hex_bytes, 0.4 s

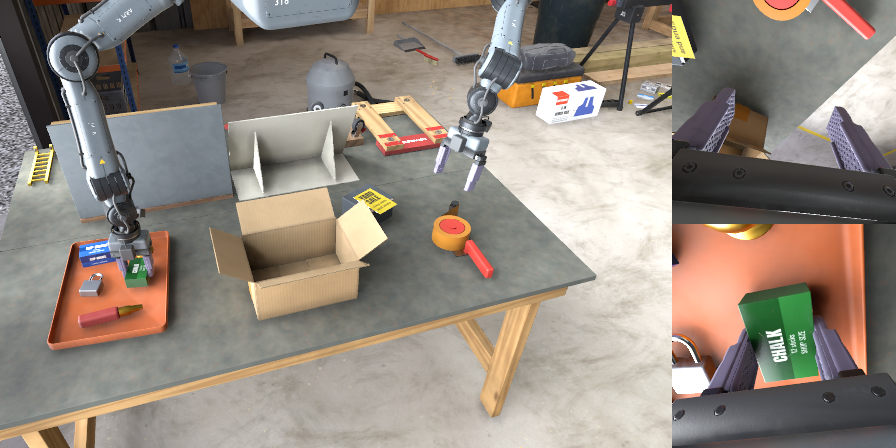R -521 969 1025, 0 100 0, 99 0 13, 54. L 314 731 1135, -20 97 -16, 62 0 -79, 94. Base. Camera 999, 1 62 79, 100 -1 0

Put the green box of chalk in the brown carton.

8077FE5F080080080078E800800800800800800000800800800
